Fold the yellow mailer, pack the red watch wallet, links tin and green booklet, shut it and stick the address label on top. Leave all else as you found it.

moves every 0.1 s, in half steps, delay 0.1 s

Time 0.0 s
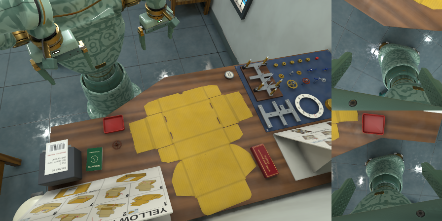C564 R429620340500600501415501448110e360583331 L493641394501600500414500449110e535602451

hold
L498500501 B500502499
B501508496
R500498503 B503516492
R502498503 L504500502 B504524487
B505532484
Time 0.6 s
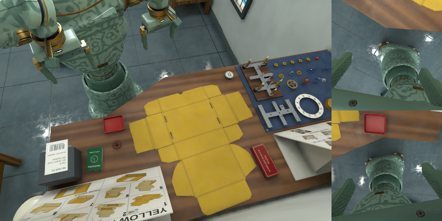C564 R433620342500600501413501450110e363583334 L497641394501600500413501451110e541602450

B506539480
B507545477
B508550474
B510555472
B511560469
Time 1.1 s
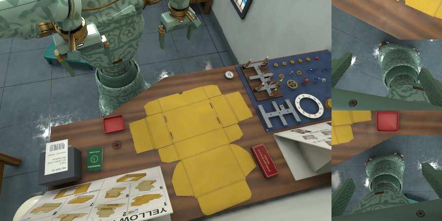C564 R447620348501600501409501458110e377583347 L516641394501600500409501459110e564602446

B511563467
B511565466
B511566466
B512566466
B512565466
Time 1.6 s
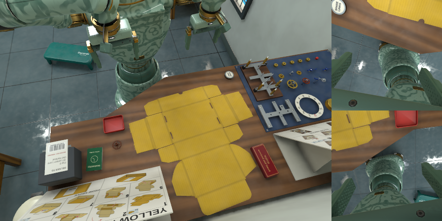C564 R470620355501600501404501471110e398583362 L545641391500600500404500472110e597602437

B511564467
B510562468
B510557471
B509553473
B508548475
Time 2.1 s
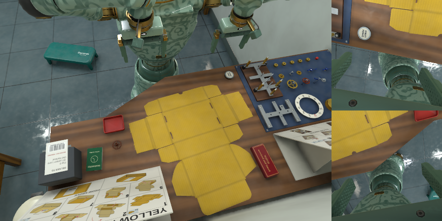C564 R488620358501600501402501481110e419583374 L566641386500600500402500482110e625602424

B507541478
B506535482
B504528486
B503520490
B502512494
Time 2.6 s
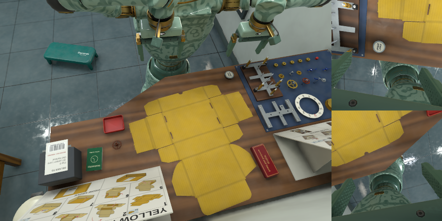C564 R499620358500600501401500488110e431583379 L579641381500600500401500489110e640602416

hold
hold
hold
hold
hold
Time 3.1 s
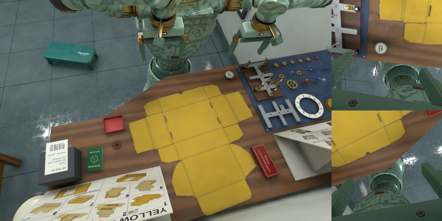C564 R499620358501600500401501488110e432583379 L579641381500600500401500489110e641602416

hold
R500500503502500499500
R502502503503502498500
R508504504505506494500
R512506506510508490500e495508496
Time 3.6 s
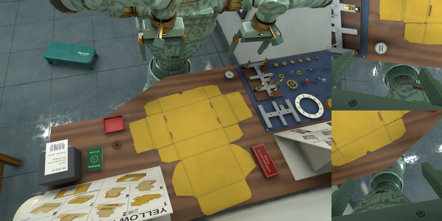C564 R500621359503600503401503490110e432585378 L579641381500600500401500489110e641602416

R513506508515512487500e494510495
R519506509520514483500e490520490
R523508511523518481500e489524488
R528506512526522478500e487524489
R532500514533526474500e486528488
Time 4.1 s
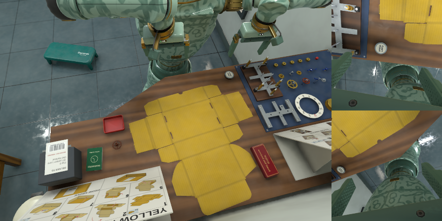C564 R506623361521596520402519508110e429589376 L579641381500600500401500489110e641602416

R534496512537530473500e483534487
R536490508543534471500e483536487
R538482502549538469500e481542487
R539474496556542469500e479544488
R538464487565546470500e480544490
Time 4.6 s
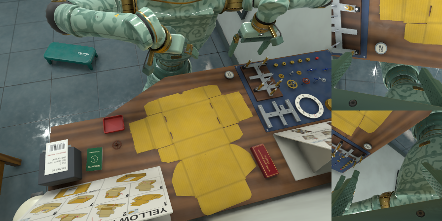C564 R517618362559566546423530556110e425599372 L579641381500600500401500489110e641601416

R533456474572550470500e477546489
R527450456578552471500e477554492
R519444434588552471500e478556494
R509442414594554469500e478554497
R499446390598556468500e477554499
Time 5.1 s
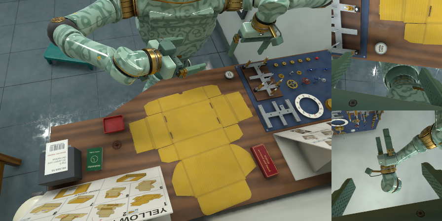C564 R522604344592508538463482591110e419613371 L579641381500600500401500489110e641602416

R489454367602556467500e485554496
R485464350601554466500e490550500
R484480346591554466500e501540494
R491494353579554472500
R499510367568552478500
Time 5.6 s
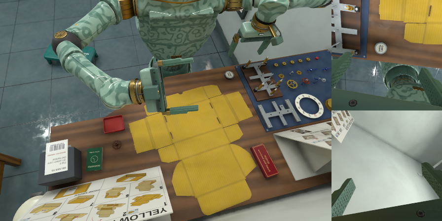C564 R519598308595471486486423563110e419624369 L579641381500600500401500489110e641602416

R505516382558548485500
R509528397553546491500
R512538412551544495500
R515552425552542499500
R514562441552538504500e541510485
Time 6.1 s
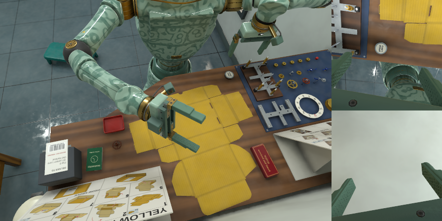C564 R521607280576485437496402519110e428628364 L579641381501600500401500489110e641602416

R511572457554534505500e541512485
R510582473554532510500e541512485
R511588487554528513500e542512487
R510590503553526515500e542510489
R506586518550522518500e539508492
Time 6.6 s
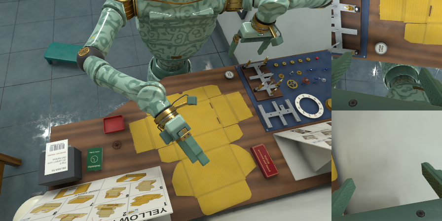C564 R525630274555529422504405468110e439631361 L579641381501600500401500489110e641602416

R500582527547518520500e537508493
R494578532545516524500e535506494
R487568537542514524500e532504494
R479558535540512525500e529504496
R465546530536510526500e525502497
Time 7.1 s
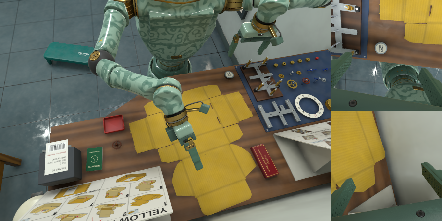C564 R522650282535568436514429431110e447633360 L579641381500600500401500489110e641602416

R454536526533508525500e520500497
R448528521532506524500e516496498
R440520516529504523500e512494499
R438512513527502520500e507494500
R438508510525500517500e504492499
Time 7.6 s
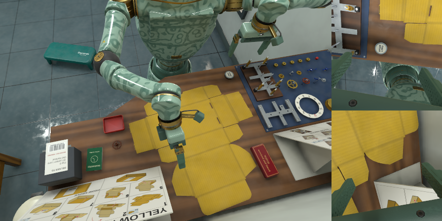C564 R508658288516589458523455414110e451633359 L579641381500600500401500489110e641602416

R440506509522498513500e502492499
R443502507521498512500e501492502
R450500509519498509500e502492499
R459500508515496507500e500494500
R465498506511498505500e499496498
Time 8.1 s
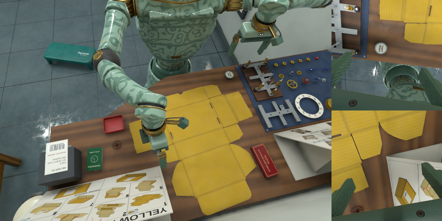C564 R494659290508597475529474408110e451631359 L579641381500600500401500489110e641602416

R475498506508498504500
R484498505507498502500
hold
hold
hold
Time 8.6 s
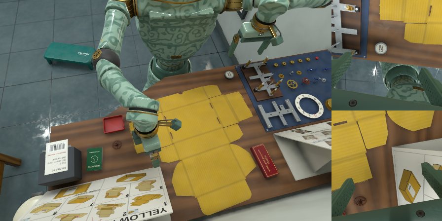C564 R490659290507598480531479407110e451630359 L579641381500600500401500489110e641602416

R498508501500500500486 L506510471498518497486
R498516501500500500472 L514522438496538495472
R500524500 L518532413497550492500
R500526500500500500485 L521538400494560492485
R500528503 L521546390493568490500
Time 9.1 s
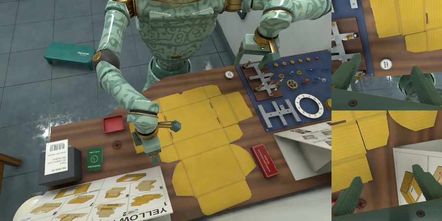C564 R490664290507598481531479407067e450633359 L582647364504600497403505525067e638609407

R500530503498500501486 L522552385492572489486e473574443
R498532501 L524558383492572489500e471588447
R498532501500500500486 L525564388492572489486
R500528503 L522570397490570490500
R500526503500500500486 L518572413491566491486
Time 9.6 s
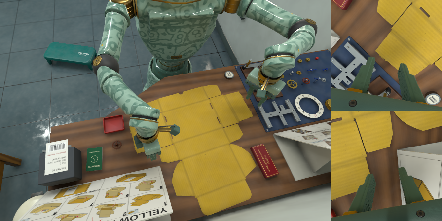C564 R490672291506598480531479407039e448639360 L588663333507599486440515578039e630631393

R498522501 L514572438494556492500
R500518503 L509566461494544492500
R500508503 L504540482494526495500
L502512496
hold
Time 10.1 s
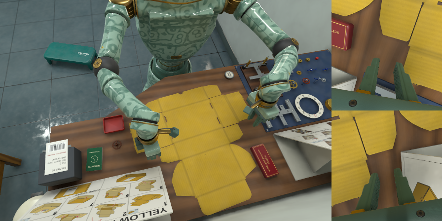C564 R490676291506598480531479407025e448641360 L590676323507598481469521593025e626645392

hold
R500500500 L500500500500500500500
hold
R502510499 L496510501
R502530496 L488530497e487526499
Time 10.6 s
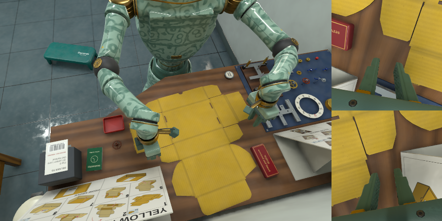C564 R490677290506598480531479407025e448641360 L590677323507598480469521593025e626646392

R502544496 L488544494
R502546499 L492546496
R500538500 L497538500
R500526500 L500526503
R498514501 L500514503
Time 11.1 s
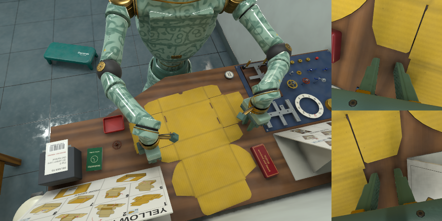C564 R490688289506598480530479407025e449646361 L588688322507598480469521593025e623653392

hold
hold
R494504519 L494502519
R488502538 L487500537
R486500552 L485500548
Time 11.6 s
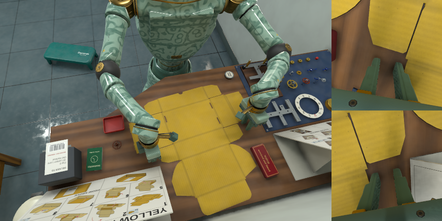C564 R489688294506598479530478407024e444648362 L586688327507598480469521593024e625653394

R487500554 L489500550
R490500554503502500500 L491500549503504500500
R490500557503504500500 L493500545
R488500561500506500500 L492500540500506500500
R485500561500508500500 L494500532500508500500
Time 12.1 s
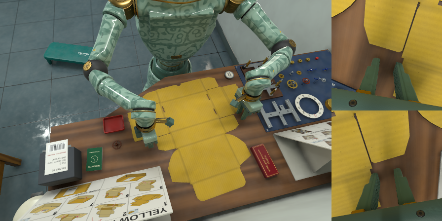C564 R486688307505598479528478406025e431651367 L585688337506598480472521594024e631653399

R484500559503510500500 L492500523502510499500
R481500556503512500500 L492500513502512499500
R479500555502514499500 L489500505501514502500
R477500557502514499500 L487500502501516502500
R477500554501514502500 L484500499500516500500
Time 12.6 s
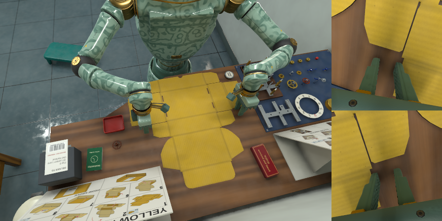C564 R481688323504598479516479404025e419651372 L582688341504598480483521596024e632653400

R480498544501512502500 L485498496500514500500
R488490521502508499500 L491492491e491506491
R494478499 L497478490
R499456496 L501458494
R501442502 L501442502
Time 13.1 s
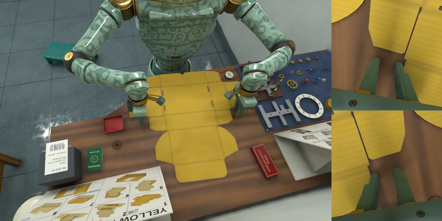C564 R478683328502598479510479403025e415646373 L580684339502598480489521597025e630651398

R501458504 L499458506
L498484501
hold
hold
hold
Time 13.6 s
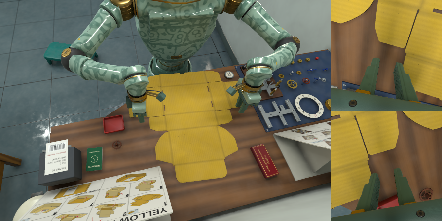C564 R478678328502598479510479403025e415643372 L580678339502598480489521597025e631648397

L501500502
R500500500e502498503 Le498502504
Re504496505
R500500503e502496506 Le495498506
Re503494508 Le496498508
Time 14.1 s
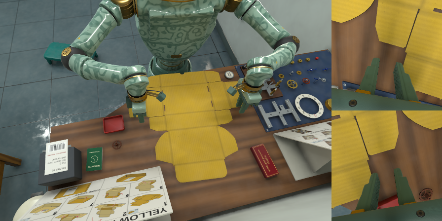C564 R478678328502598479510479403025e415642373 L580678339502598479489521597025e630647398

R500502500e504492509 L500502500e493494510
Re505490511 Le492492513
Re505490511 L500502503e492492513
Re505488514 Le491490514
Re506486515 Le489488515
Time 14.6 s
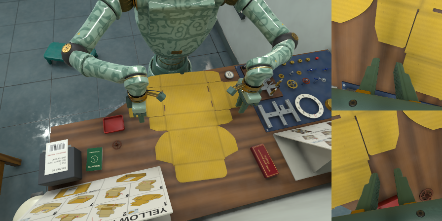C564 R478679328502598480510479403025e416639376 L580679339502598480489520597025e628645401

R500500503e507484517 Le489486518
Re507484517 L502500503e489486518
Re509482516 Le489484518
Re509480516 Le487482517
Re509480516 L500500503e487480517
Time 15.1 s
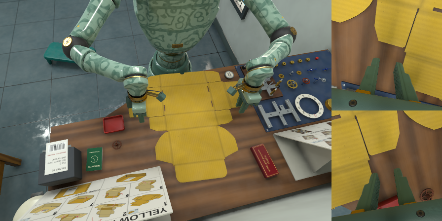C564 R478679328502598480510479403025e418634381 L580679339502598480489520597025e624641406

R500500503e509480516 Le487480517
R500500503500500500500e509478516 Le486480515
Re511478515 Le486478515
Re511478515 Le488476514
R501498502e511476515 Le488476514
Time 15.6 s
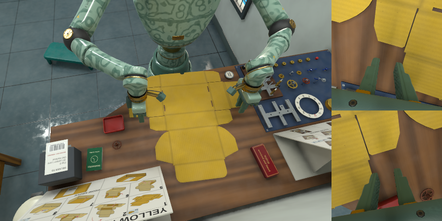C564 R478679328502598480510480403025e421629385 L580679339502598480489520597025e621635410

Re511476515 L501498502e488474514
R500498503e511476515 Le487474512
Re512476513 Le487474512
Re511474512 Le485474511
Re511474512 L500498503e485472511
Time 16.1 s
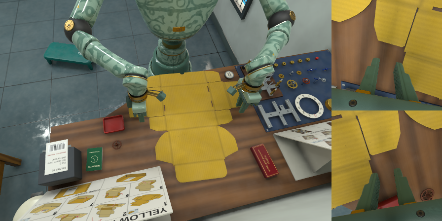C564 R478679328502598480510480403025e424622389 L580679339502598480489520597025e617627413

Re513476511 Le487472509
Re511478509 Le488476507
Re508484507 L501498502499502498500e491482504
R500496500e506486505 Le494484505
Re505488504 L500498500500500500500
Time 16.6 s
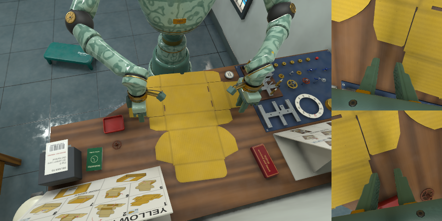C564 R478678328502598480510479403025e427616391 L580679339503598479490521597025e614621415

hold
Re504494502 Le497494502
hold
hold
hold
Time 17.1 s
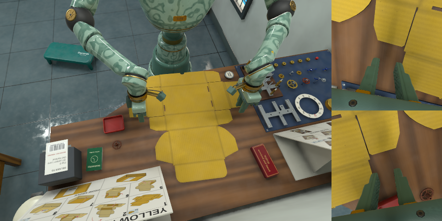C564 R478679328502598479510479403025e428615392 L580679339502598480489521597025e613620415

hold
R511484532496498498507 L472488503502500503512
R522472563494498495515 L440482506506500508524
R529474583492498493500 L418482510509500509500
R537480592491496491508 L411490513510500510512
R545484596490496490500 L408500513511502512500
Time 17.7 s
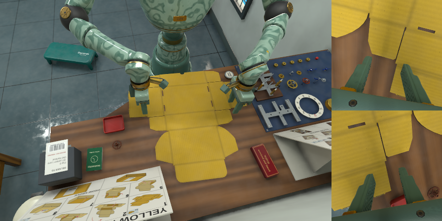C564 R483674342506596474511474404048e419616397 L567676341497599484489515598060e606620411

R549484598490496490507 L407508516512502513512
R550488602490496490500 L413518517512500513500
R550494602490496490508 L426528514511500512512
R550500595490496490500 L448536511510502510500
R545506586492498489507 L470540507506502508500
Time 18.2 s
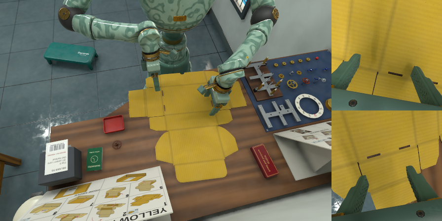C564 R496671368516592465512463408063e417623404 L544681344486599496489503599085e592623407

R538520572493498490500 L487538502504500505500
R529528556494498495500 L497532502
R516520533498498497500 L501518502
L501508502
hold
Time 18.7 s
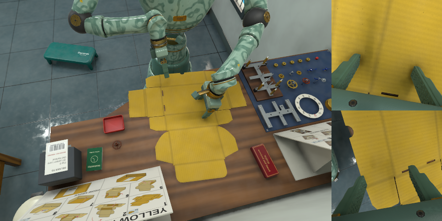C564 R504676383522589461511458410070e419630410 L542688345483598498489500599085e589624408

R500500497500500500500
hold
R500504500
R499528506 L501514502
R500552510 L501520502
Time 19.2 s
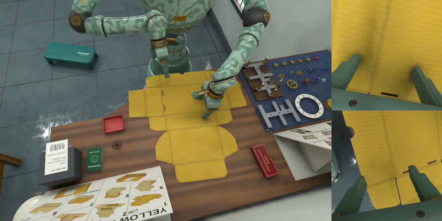C564 R503679383522589461511458410070e419630411 L542688345483598498489500599085e589624408

R501550504 L501522502
R501538494
R502522489
R502506486
R502490486
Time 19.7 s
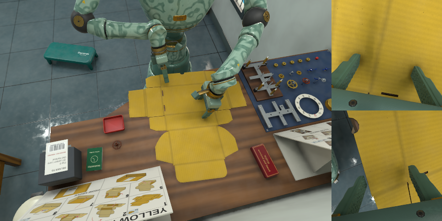C564 R504688383522589460511458410070e420632412 L542688345483599498489500599085e589624407

R502482489
R501472484504500502500
R502468479512502506500
R503466470518504511500
R504466465525504514488
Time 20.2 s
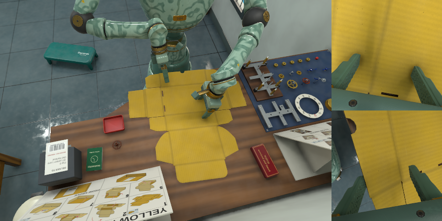C564 R503682381518593467512465407072e423629407 L542688345483599497488501599085e589624407

R505468459532506516500
R505472456533506515487 L501522504
R509476454534500495500
R511480450531498475500
R508490447518500477500
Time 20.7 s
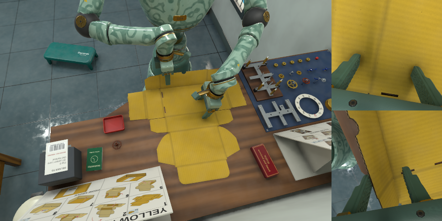C564 R505674372513599498513496401051e429623397 L542688344483598497487500599084e588624407

R506504444
R507518448
R506528454
R501534464
R501534474
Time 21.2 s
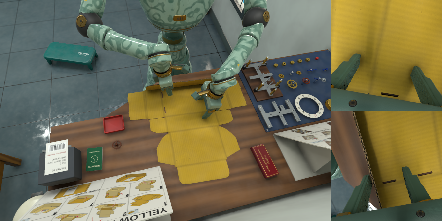C564 R507677360521598503512501401050e434623395 L542688344483598497487500599084e588624407

R502524486
R500508497497500500490
R498480514492500499500
R495454531483500497483
R495444548476500498500
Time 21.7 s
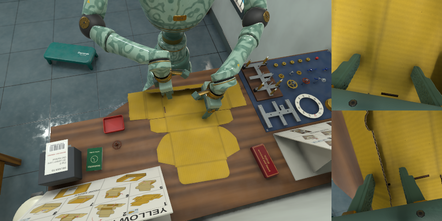C564 R507677360521598499512496401031e431623396 L542688344483598497487500599084e588624407

R490446561476500498494
R471456568483500500500
R450470567491502501496
R433490561495502504500
R424508555495502506500
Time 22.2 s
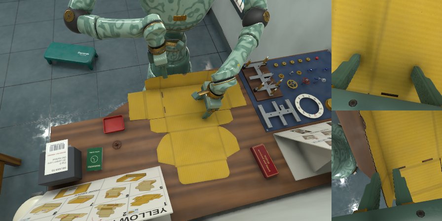C564 R499666377521596483511480403021e415621404 L542688344483598497487500599084e589624407

R424520545496500508500
R433524534498500507500
R461516518
R486506505
hold
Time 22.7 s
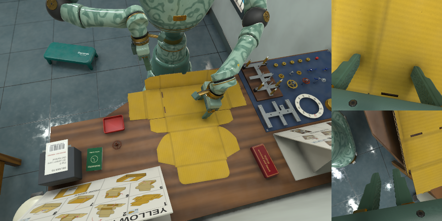C564 R483670386516596479512477403021e403618413 L542688344483599497487500599084e589624407

hold
hold
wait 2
R502502496
hold
R500500497
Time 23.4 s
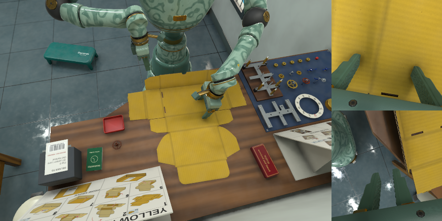C564 R483671386516597479512477403021e404618413 L542688344483599497487500599084e588624407

hold
hold
R501530487500496500500
R501558477500494500500
R502560479500496500500
R504542485500498500507
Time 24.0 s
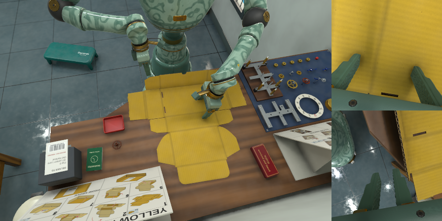C564 R483680383517597480514478404021e405621414 L542688344483599497487500599084e589624407

R507514480
R511492467500500500510
R519480454
R531476450500500500513
R549480459
